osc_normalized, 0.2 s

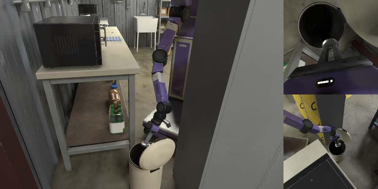R 871 92 474, 34 -26 -90, 83 53 16, 20. Camera 1643 544 1306, -74 -47 -48, -55 84 2

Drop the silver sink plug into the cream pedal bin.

[0.000, 0.000, 0.000, 0.000, 0.000, 0.000, 1.00]
